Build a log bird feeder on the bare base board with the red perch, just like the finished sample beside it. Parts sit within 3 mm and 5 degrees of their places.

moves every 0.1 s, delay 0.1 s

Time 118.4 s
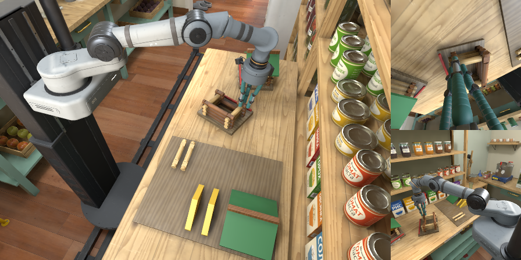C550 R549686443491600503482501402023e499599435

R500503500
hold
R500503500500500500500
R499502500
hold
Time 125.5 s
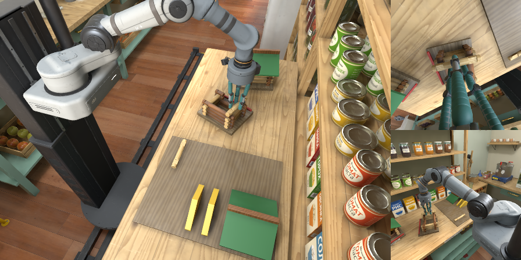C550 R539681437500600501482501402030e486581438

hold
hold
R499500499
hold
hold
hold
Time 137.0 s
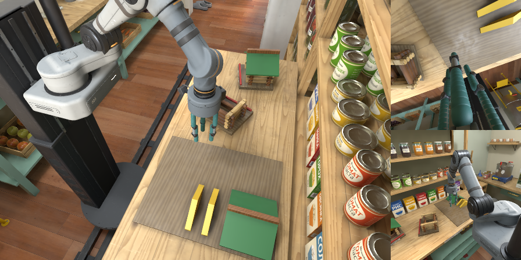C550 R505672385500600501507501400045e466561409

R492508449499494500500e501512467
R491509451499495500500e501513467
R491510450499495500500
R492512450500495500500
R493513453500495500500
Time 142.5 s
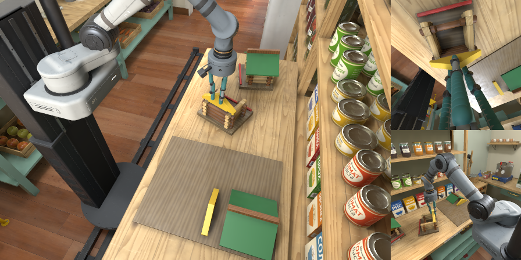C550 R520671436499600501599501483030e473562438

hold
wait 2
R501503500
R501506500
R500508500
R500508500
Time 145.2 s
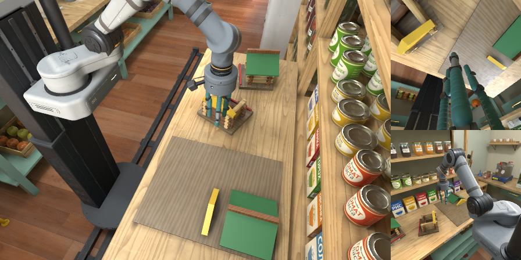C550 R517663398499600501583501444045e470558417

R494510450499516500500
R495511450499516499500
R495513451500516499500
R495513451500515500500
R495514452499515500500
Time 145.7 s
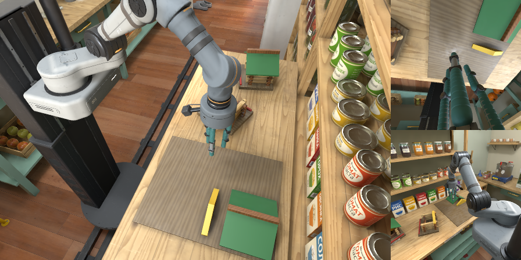C550 R514669371500600501562501422045e473564399

R495515453499515500500e502519469
R495517453499515499500e501521468
R495518453499515499500e501523467
R496518458500513500500
R497518466500511500500
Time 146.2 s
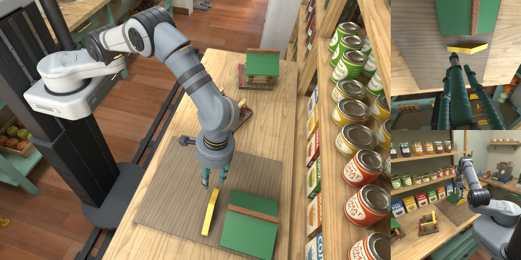C550 R511678344499600501537501407045e474575379

R498516477499507499500
R499512488499504499500
R500506496
hold
hold
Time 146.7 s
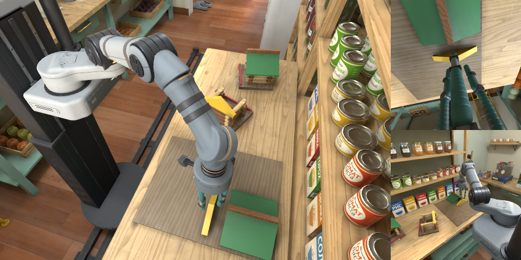C550 R510685333499600501525501403045e475583370

hold
hold
R500507499
R500515499
R500520499
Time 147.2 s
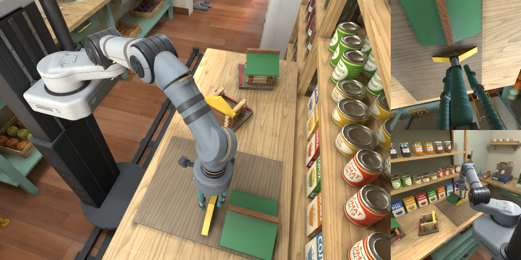C550 R510687333500600501525501403045e475584370

R500519500
R500514501
R500508501
R500504500
hold
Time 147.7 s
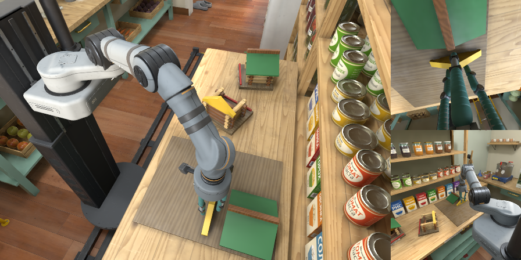C550 R510695333500600501525501403045e476589369

hold
R500500500500501500478
hold
hold
hold
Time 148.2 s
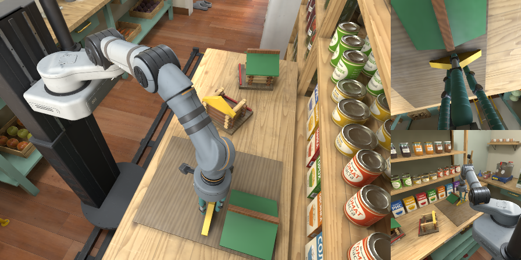C550 R510695333500600501524501403035e476589368

hold
hold
R500498501500499500492
R501492506500498500500
R502485512500497500500
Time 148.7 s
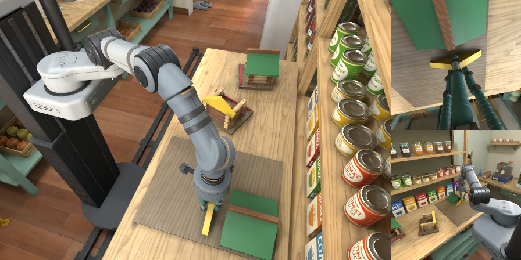C550 R510695333500600501525501403030e476589369

R504478522500494500500
R507474532500491500500
R508473539500490501500
R509473543500489501500
R510474545500487501500e500480536
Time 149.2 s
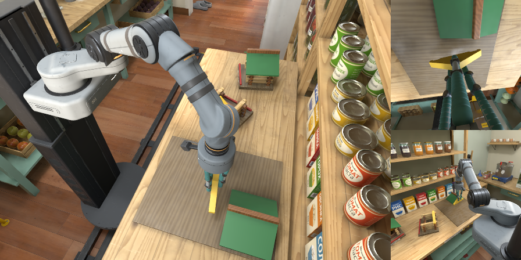C550 R514682349500600500539500408030e476577380

R510475546501487501500
R509477546501488500500
R510478546501487500500
R510478547500487501500
R510479548500487501500
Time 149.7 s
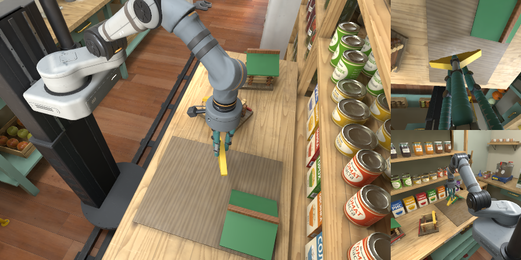C550 R519668375500600500560500420030e475566400

R511481548501487500500
R510482548501487500500
R510483548500487500500
R510484549500486500500e498496530
R511486549501486500500
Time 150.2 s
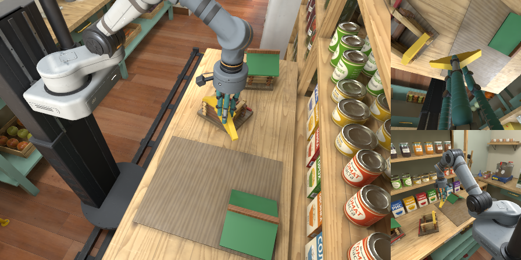C550 R524658402500600500579500438030e474559417

R511488550501486500500
R511491549500487500500
R512494551500486500500
R511499552501486500500
R511504551501486500500
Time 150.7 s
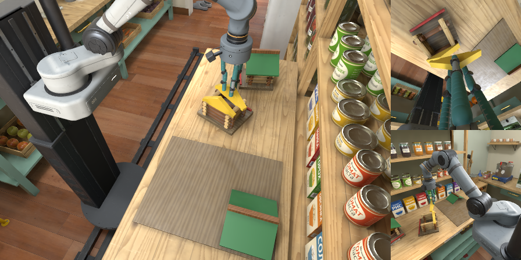C550 R530653430499600500592501462030e474559432

R511514547501487499500
R510524541501489499500
R507531530500492499500e509521520
R505533518500495499500
R502527508
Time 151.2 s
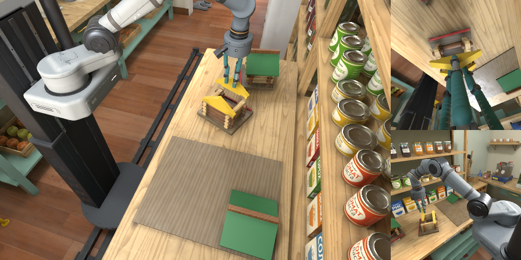C550 R534664452499600500598501481030e480567445

R501519502501499500500
R500509499
hold
R499500500
hold
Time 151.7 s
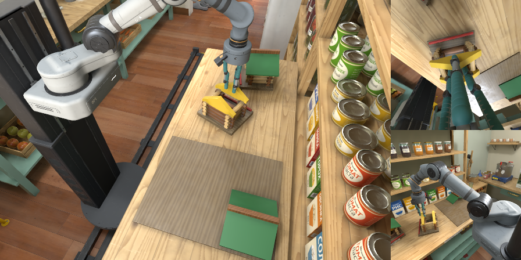C550 R535671453499600501599501483030e482572446

R500501500
R500503500
R500506500
R499508500
R500509500
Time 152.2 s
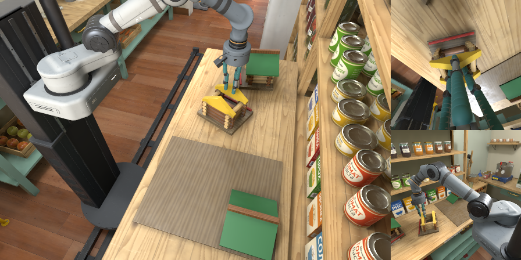C550 R535673453499600501599501483030e483573447

hold
hold
hold
hold
R500500500500500500510
R500500500500500500509
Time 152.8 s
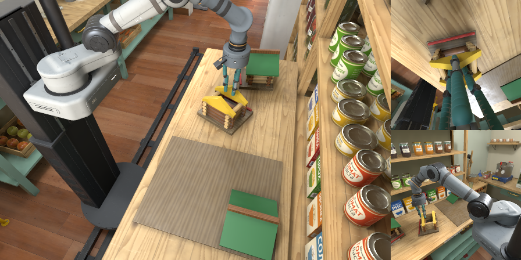C550 R535675453499600501599501483030e483574447

hold
hold
hold
hold
R500495500
R500486500
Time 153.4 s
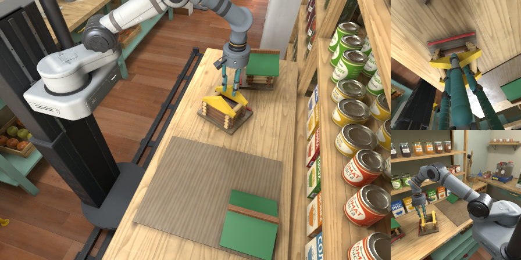C550 R535675453499600501599501483039e483574447

R500478494
R500472485500499499500
R501475471499497499500
R502484458499496499500
R502492450499496500500
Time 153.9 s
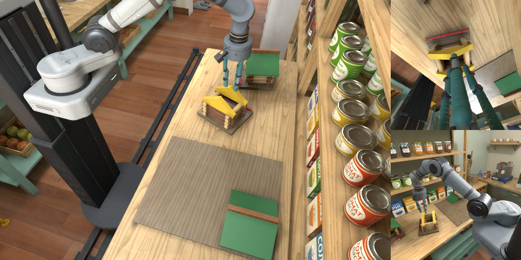C550 R535664446501600500599499485039e480567442

R502497447499495500500
R502500448499495499500e501499472
R502502449499495499500e501502473
R502502449499495499500
R503503448499496499500
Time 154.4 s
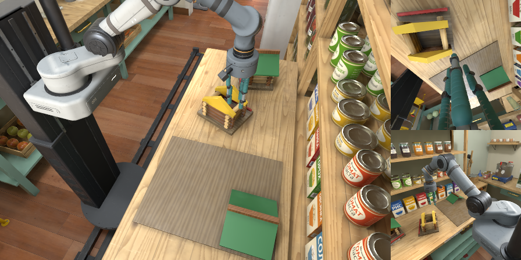C550 R536662418503600499600497494039e481564427

R503505447499496499500
R503505449498495498500
R502505449498495498500
R502506449499495499500
R503507449499496499500
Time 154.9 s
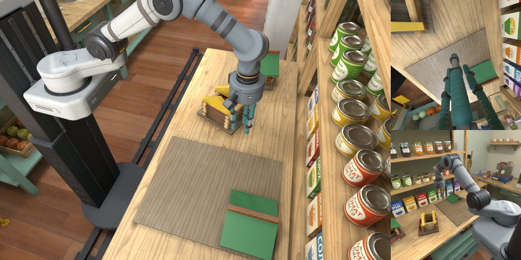C550 R538664389505600497600495504039e483567409

R503508448498496499500e504514469
R502508449498495498500e502515469
R502508450499495498500
R502509449499496498500
R503510449498496498500
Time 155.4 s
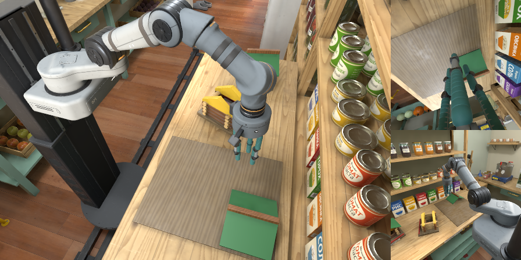C550 R539668361507600496599493513039e485574390

R503511449498495498500
R503512450498495499500
R502513453499496499500
R502513459499497498500
R502513468499497498500
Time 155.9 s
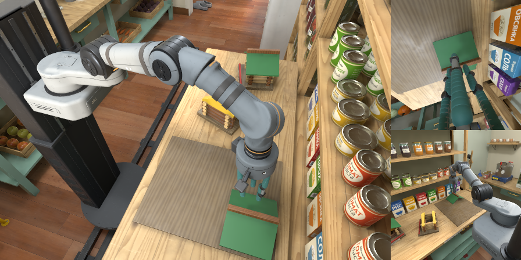C550 R541675333509599495597492522039e486587369

R502511481
R502508490499499499500
hold
hold
R500500500
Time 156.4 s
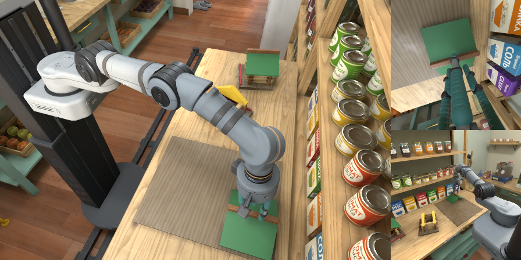C550 R542680323511599494596491525039e486595361

hold
R501503499
R501508499
R501513499
R502515498
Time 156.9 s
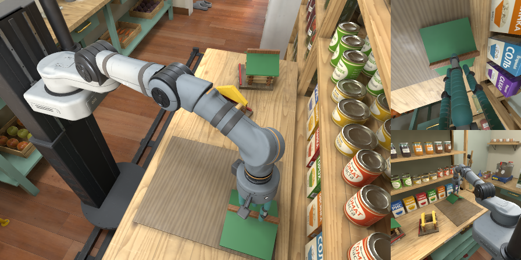C550 R542682323511599494596491525039e486596360

R502513499
R502508500
R501504500
hold
hold
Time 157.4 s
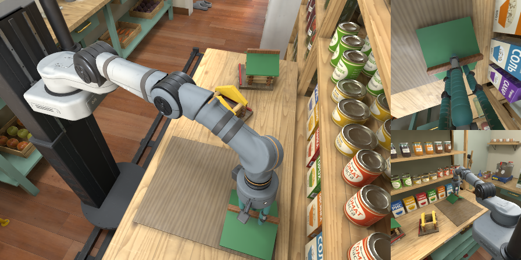C550 R542687323511599494596491525039e487601359

hold
R500500500500500500478
hold
hold
hold
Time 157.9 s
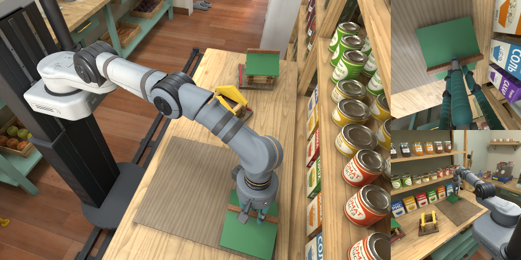C550 R542687323511599494596491525028e486601359

hold
hold
R500495501500501500500
R499487503500502500500
R499477512500505500500e502480514
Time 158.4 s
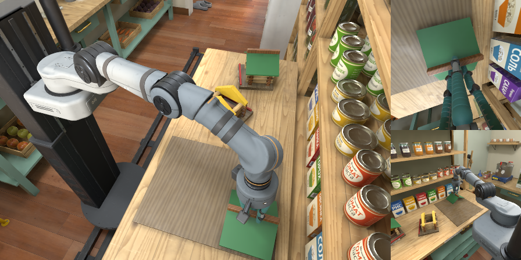C550 R542686323511599494597490524025e486600359

R497469523501510501500
R496467533501514501500
R495470539501517501500
R495474541501518502500
R495477541502518502500
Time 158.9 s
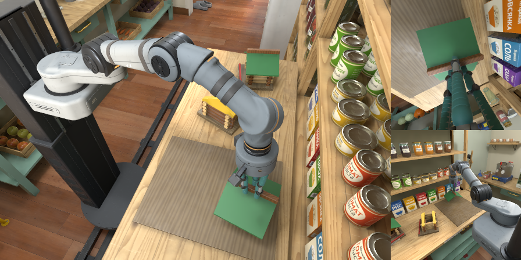C550 R541670338510599493600490500025e486584373

R495479541502519501500
R495481541502519501500
R495482541501518502500
R495483540501518502500e496489532
R496484541501519501500
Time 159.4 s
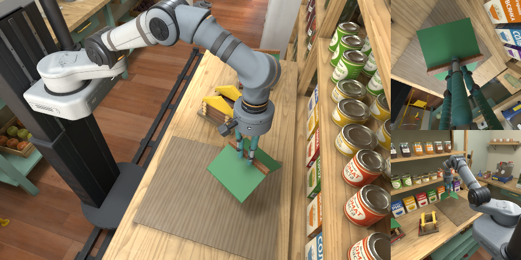C550 R538659360505600492593492465025e484572391

R495486541501519501500
R495487540501518501500
R496487540501518500500
R496488540500518500500
R495489540500518501500
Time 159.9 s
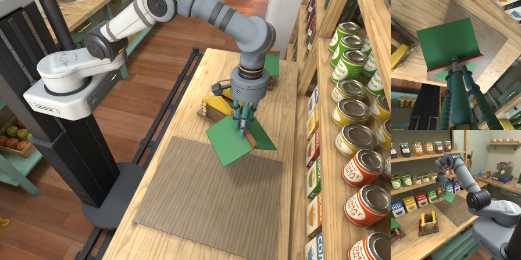C550 R535652383502600492575493434025e480566407

R495489540500518501500
R496491541500518501500
R496491540500518501500
R496492540500518500500
R495493539500519500500
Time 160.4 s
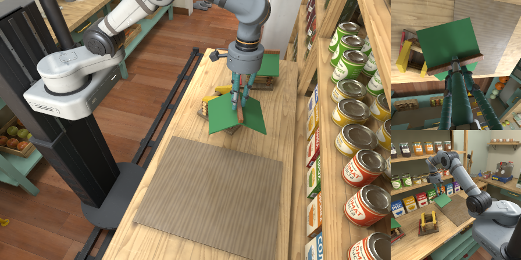C550 R533647405498600491548493412025e478562422

R495494540500519500500e497502524
R496495540500518500500
R496497540499518500500
R496499539499518501500
R496502540499518501500
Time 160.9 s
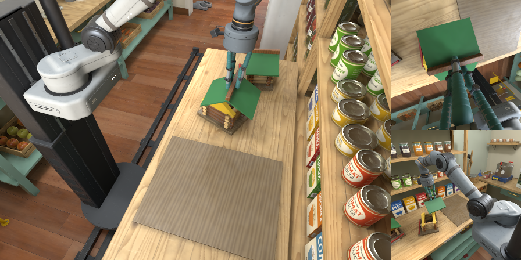C550 R530644427495599491514492401025e476562435

R496508540499518500500
R496516539499517499500
R496525530499513500500
R498533515500507500500e502520512
R500533504e502517505
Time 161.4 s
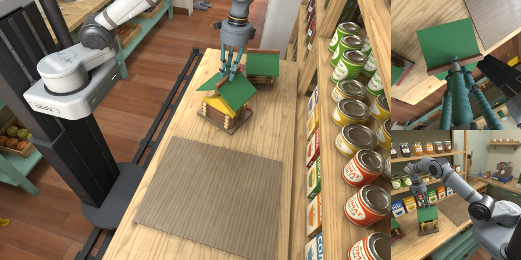C550 R528653446491599490485489402025e476567448

R500524500
R500514499
hold
R500500500
hold
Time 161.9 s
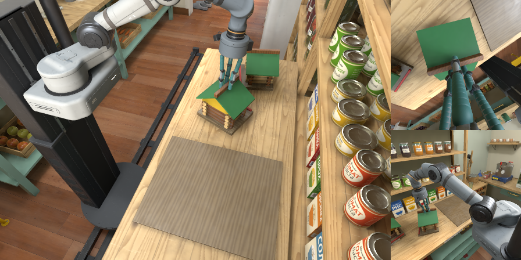C550 R528663446491599491484490402025e477573449

hold
R500499500499501500500
R500500500
R500504500501500501500
R500508499502500502500
R500509499
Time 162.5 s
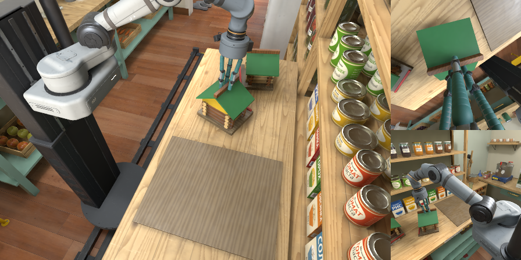C550 R528664446490599492483490402025e478574449

R500508500
R499505501
hold
hold
hold
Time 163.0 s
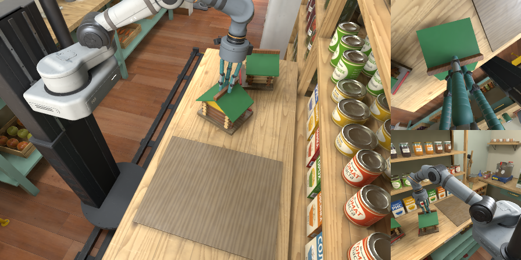C550 R528667446490599492483490402025e479576449

R500501500501500500510
R500501500501500500508
hold
hold
R500496500
